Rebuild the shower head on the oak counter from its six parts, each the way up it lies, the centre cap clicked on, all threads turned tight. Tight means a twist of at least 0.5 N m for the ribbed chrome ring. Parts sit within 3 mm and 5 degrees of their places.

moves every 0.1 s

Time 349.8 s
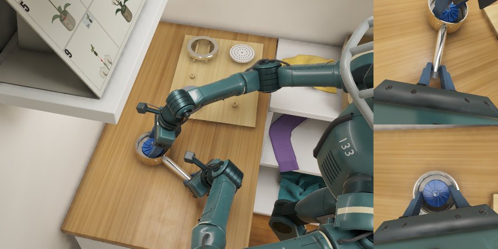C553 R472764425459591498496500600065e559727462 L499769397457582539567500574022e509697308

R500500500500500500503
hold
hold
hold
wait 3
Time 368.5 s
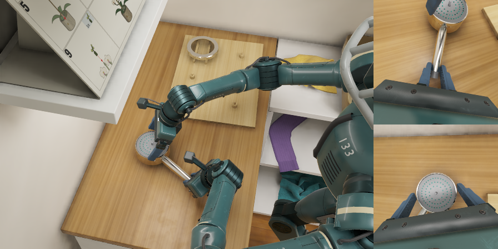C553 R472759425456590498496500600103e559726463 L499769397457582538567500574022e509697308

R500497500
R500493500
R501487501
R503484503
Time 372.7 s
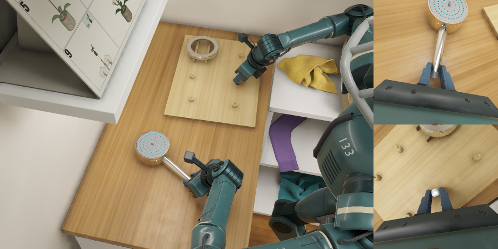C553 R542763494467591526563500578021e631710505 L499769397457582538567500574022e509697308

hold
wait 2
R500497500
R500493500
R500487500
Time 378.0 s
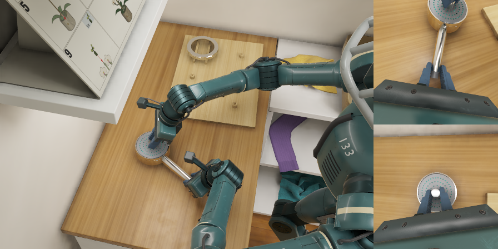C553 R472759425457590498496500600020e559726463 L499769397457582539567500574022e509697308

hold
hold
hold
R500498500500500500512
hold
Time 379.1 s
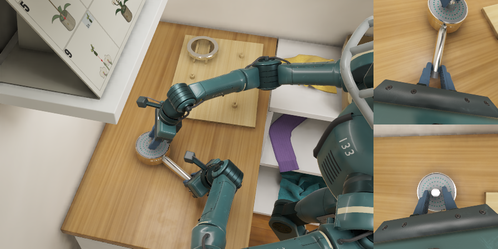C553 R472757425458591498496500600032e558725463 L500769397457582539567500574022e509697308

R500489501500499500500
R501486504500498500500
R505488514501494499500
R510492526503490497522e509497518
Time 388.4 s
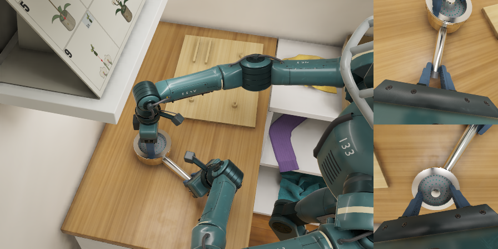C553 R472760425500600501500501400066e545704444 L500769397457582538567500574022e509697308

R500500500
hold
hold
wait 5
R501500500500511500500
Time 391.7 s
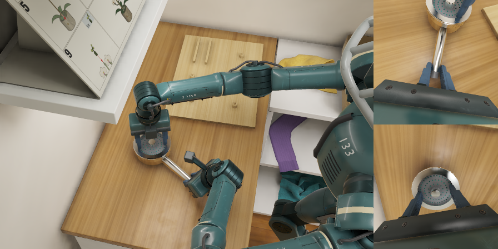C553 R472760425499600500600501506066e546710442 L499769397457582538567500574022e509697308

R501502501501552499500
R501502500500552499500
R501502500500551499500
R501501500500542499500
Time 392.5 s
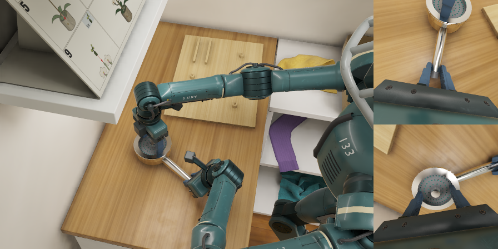C553 R472760425499600501561501421066e546711441 L500769397457582538567501574022e509697308

R501501500500500499490
hold
hold
hold
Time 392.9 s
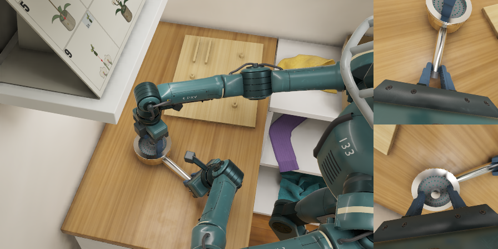C553 R473760425499600501561501421056e546711441 L500769397457582538567500574022e509697308

R500499500500498499500
R500499500499489499500
R499499499499477500500
R499500500500463500500
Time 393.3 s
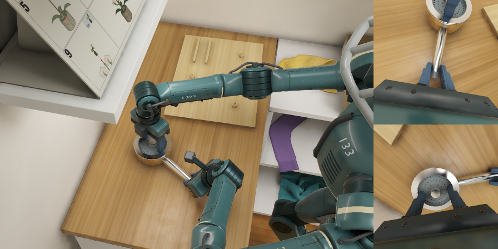C553 R473760425500600500579500439056e546710441 L500769397457582538567500574022e509697308

R500500500500453500500
R500500500500449500500
R500500501500448500500
R500500500500448499500
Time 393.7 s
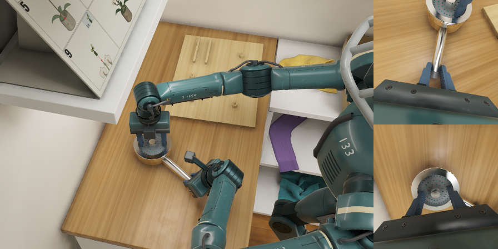C553 R473760425500600501599500512056e546709442 L500769397457582538567500574022e509697308

R500500500500448499500
R500500500499448500500
R500500501499448500500e500502502
R499500500500448499500
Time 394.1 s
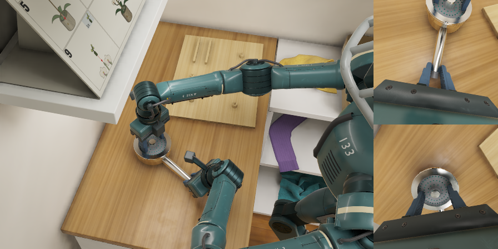C553 R473760425500600501560499580056e546709443 L500769397457582538567501574022e509697308

R500500499500448499500
R500500500499448500500
R500500501499448500500
R500500500500448500500
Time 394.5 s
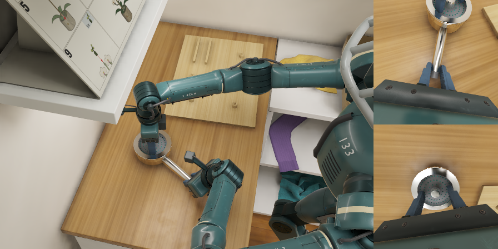C553 R473760425500600501485499599056e546708443 L499769397457582538567501574022e509697308

R499500499500448500500
R499500500499448499500
R500500500500448499500
R500500500500448500500
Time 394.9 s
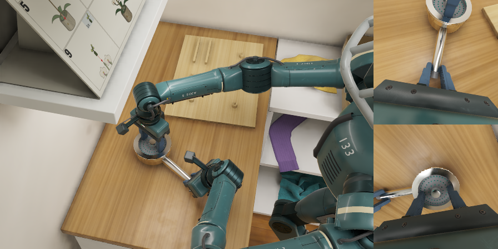C553 R473760425500600501419499558056e545706443 L499769397457582538567500574022e509697308

R500500500499448500500
R500500500499448499500
R500500500500448499500
R500499500500448500500
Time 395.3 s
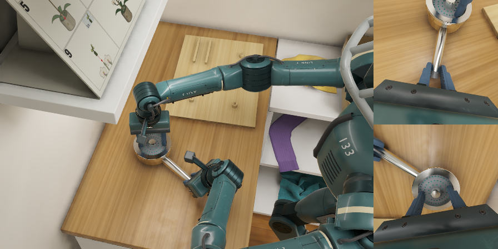C553 R473760425500600501402500483056e545705444 L499769397457582538567500574022e509697308

R500500500499447500500e501502502
R500500500500447500500
R500500499500448499500
R500500500500449499500
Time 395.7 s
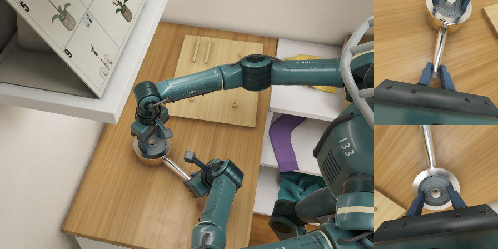C553 R473760425500600500444500417056e545705445 L499769397457582538567500574022e509697308

R500500500500450500500
R500500500500459500500
R500500500500470499500
R500500500500484499500
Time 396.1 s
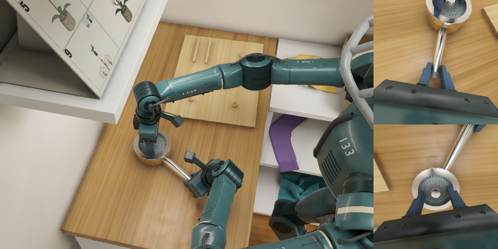C553 R473760425500600501496501400056e545704445 L499769397457582538567500574022e509697308

hold
hold
R500500500500501500517
hold
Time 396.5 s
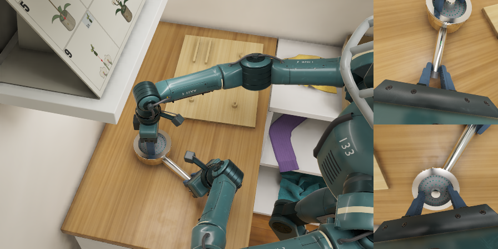C553 R473760425500600501498501400056e545704444 L499769397457582538567500574022e509697308

R500500500500502500500
hold
R500501500500502500500
R500501500500503500500
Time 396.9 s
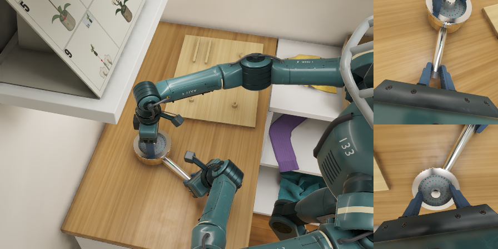C553 R473760425500600501495501400066e545704444 L499769397457582538567500574022e509697308

R500501500500512500500
R500501500500523500500
R500501500500536501500
R500501500500547501500
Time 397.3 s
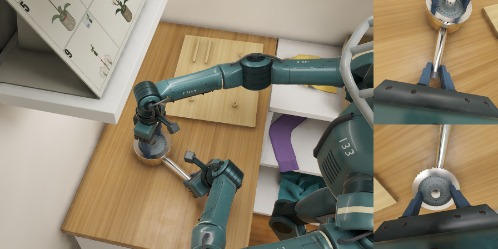C553 R473760425500600500454500411066e545705445 L499769397457582538567501574022e509697308

R499501500500551500500
R499501500501552500500
R500501500501552500500e501505498
R500501501501552501500
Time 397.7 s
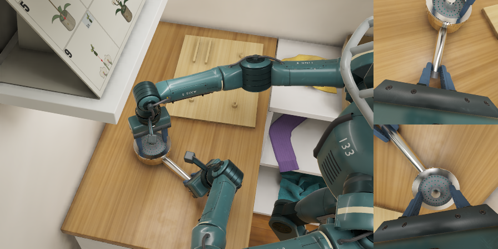C553 R473760425500600500404500471066e545705444 L499769397457582538567500574022e509697308

R500501501501552500500
R500501501501552500500
R500501501501552500500
R501501501501552500500
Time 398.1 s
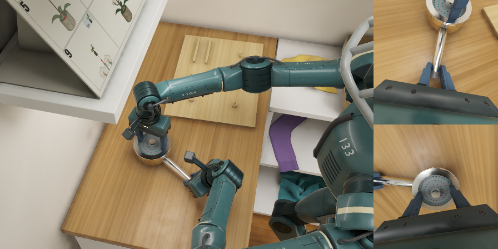C553 R472760425499600500412499548066e545706444 L499769397457582538567500574022e509697308

R501501500501552500500
R501501500501552500500
R501501500501552499500
R501501500501552499500
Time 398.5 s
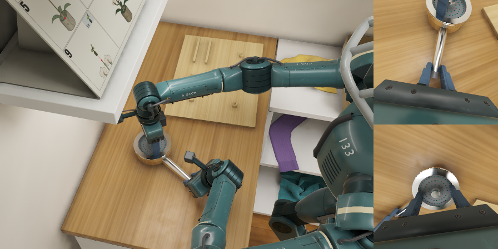C553 R472760425500600501473499596066e545707443 L499769397457582538567500574022e509697308

R501501500501552500500
R501501500500552500500e500505497
R501501500500552499500
R501501500501552499500
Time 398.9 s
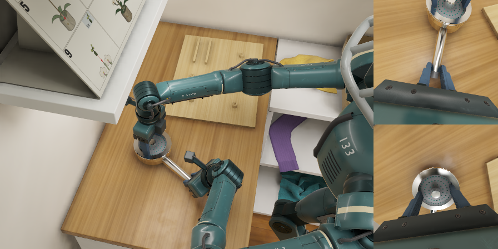C553 R472760425500600500550500586066e546708443 L500769397457582538567500574022e509697308

R501501499501551499500
R501501499500551500500
R501501499500552500500
R501501499500552499500
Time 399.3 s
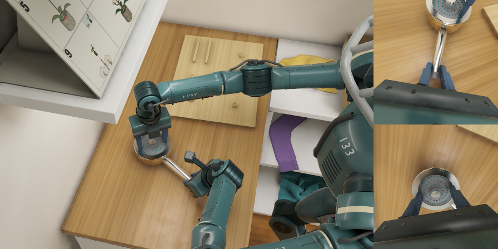C553 R473760425499600500597501525066e546709443 L500769397457582538567500574022e509697308

R500501499500552499500
R500501499500552499500
R500501499500551499500
R501501499500550499500e501505496
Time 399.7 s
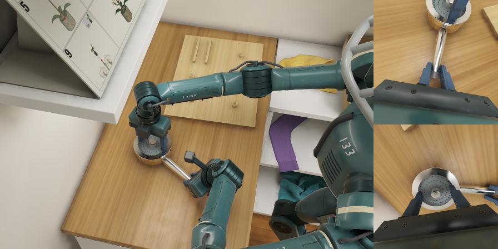C553 R473760425499600500586501449066e546710442 L499769397457582538567500574022e509697308

R501501499500541499500
R501501499500529499500
R500501499500516499500
hold
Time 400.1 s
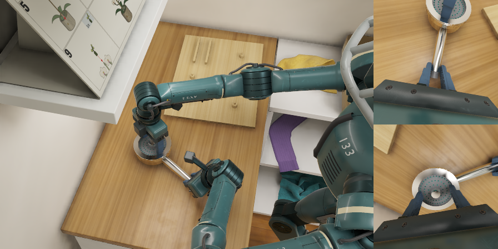C553 R473760425499600501561501421066e546711441 L499769397457582538567500574022e509697308

hold
R500501500500500499490
hold
hold
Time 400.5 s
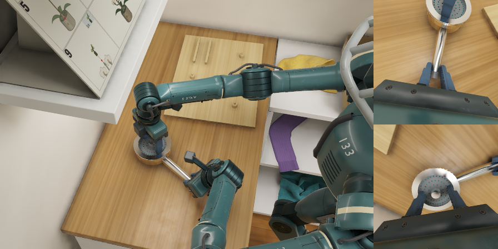C553 R473760425500600501561501421056e546711441 L499769397457582538567500574022e509697308

hold
R500499500499497500500
R500500500499489500500
R500500500500478500500
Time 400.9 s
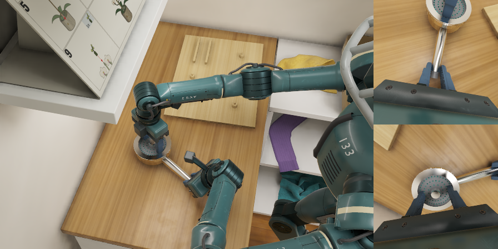C553 R473760425500600500570500429056e546711441 L499769397457582538567500574022e509697308

R500500500500465500500
R500500500500455500500
R500500500500451500500
R500500500499450500500
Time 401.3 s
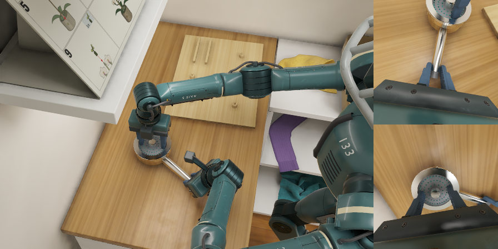C553 R473760425500600500599500489056e546710442 L499769397457582538567500574022e509697308

R500500500499450499500
R500500501500450499500
R500500500500450500500
R500500500499450500500
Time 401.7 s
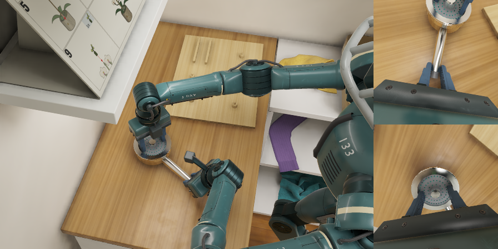C553 R473760425500600501579499561056e546708442 L499769397457582538567500574022e509697308

R500500500499450500500
R499500500500450500500
R500500500500450500500
R500500500500449500500
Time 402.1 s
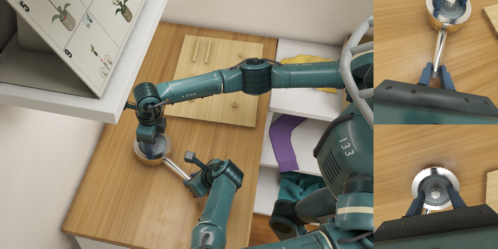C553 R473760425500600501513499599056e546707443 L499769397457582538567500574022e509697308

R500500500499450499500e500500498
R500500500499450499500
R500500500500450500500
R499499500500450500500
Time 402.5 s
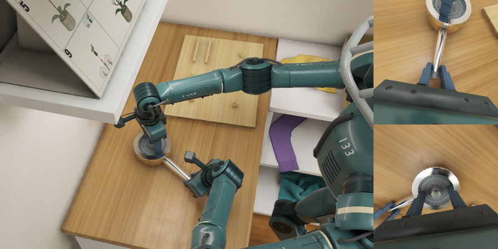C553 R473760425500600501449499586056e546707443 L499769397457582538567500574022e509697308

R499500500499450500500
R500500500499450500500
R500500501500450500500
R500500500500450499500
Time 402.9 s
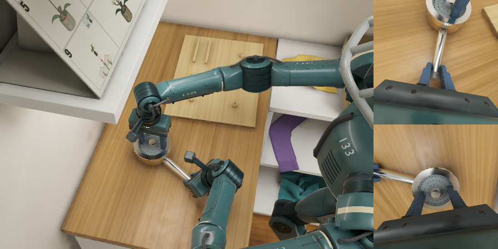C553 R473760425499600501401499517056e546706444 L499769397457582538567500574022e509697308

R500501500500450499500
R500500500499450500500
R500500501499450500500
R500500500500450500500
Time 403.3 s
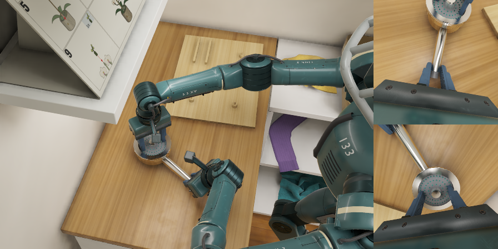C553 R473760425499600500418500443056e545705445 L499769397457582538567500574022e509697308

R500500499500450499500
R500500499500451499500
R500500500500460500500
R500500501500472500500
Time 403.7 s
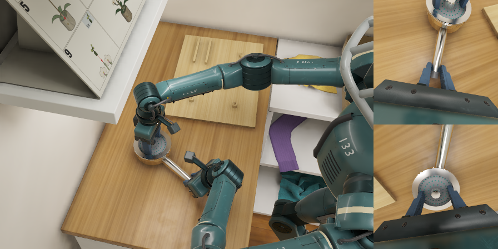C553 R473760425499600501470500405056e545704445 L499769397457582538567500574022e509697308

R500500500500485500500
hold
R500500500
hold
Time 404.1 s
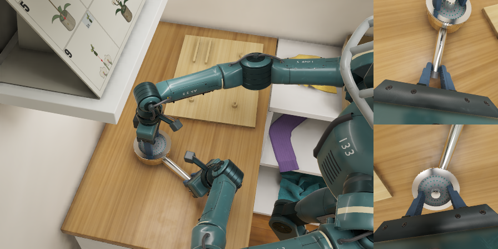C553 R473760425499600501478501402056e545704445 L499769397457582538567500574022e509697308

R500500500500501500517
Re499503498
R500500500500501500500
hold
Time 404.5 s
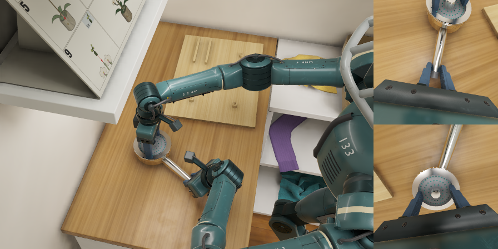C553 R473760425499600501477501403066e545705445 L499769397457582538567500574022e509697308

R500500500500502500500
hold
R500500500500503500500
R500500500499512500500
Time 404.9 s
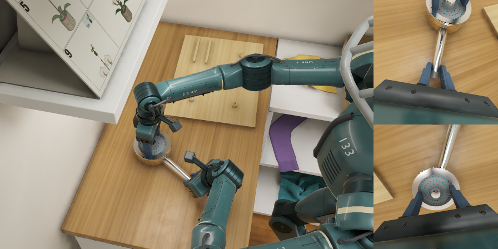C553 R473760425499600501472500404066e545705445 L499769397457582538567500574022e509697308

R500500500499523500500
R500500500500536500500
R500500500500547500500
R500500500500551500500
